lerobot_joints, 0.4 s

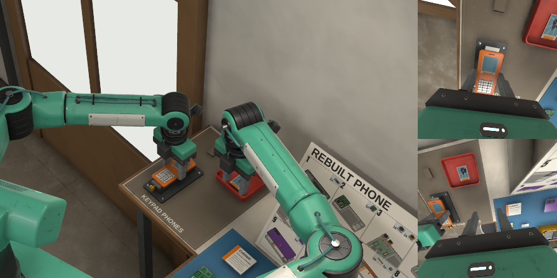R joints 97 31 -93 88 -84 90 -106, 645 -141 148, -1 0 -100, -30 -95 0, 44. L joints 85 17 -90 74 85 -87 40, 679 46 50, 0 0 -100, -29 -96 0, 48. Torso joints 594. Camera -308 -538 1423, 60 30 -74, 49 -87 5
{"right_j1.pos": 97.2, "right_j2.pos": 31.1, "right_j3.pos": -93.5, "right_j4.pos": 87.9, "right_j5.pos": -83.7, "right_j6.pos": 90.4, "right_j7.pos": -106.1, "right_grip.pos": 40, "left_j1.pos": 85.2, "left_j2.pos": 16.8, "left_j3.pos": -90.0, "left_j4.pos": 74.1, "left_j5.pos": 85.5, "left_j6.pos": -87.2, "left_j7.pos": 40.4, "left_grip.pos": 44, "t1.pos": 594.0}

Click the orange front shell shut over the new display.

{"right_j1.pos": 97.2, "right_j2.pos": 31.2, "right_j3.pos": -93.5, "right_j4.pos": 88.0, "right_j5.pos": -83.7, "right_j6.pos": 90.4, "right_j7.pos": -106.0, "right_grip.pos": 40, "left_j1.pos": 85.2, "left_j2.pos": 16.8, "left_j3.pos": -90.0, "left_j4.pos": 74.1, "left_j5.pos": 85.6, "left_j6.pos": -87.3, "left_j7.pos": 40.4, "left_grip.pos": 68, "t1.pos": 594.4}
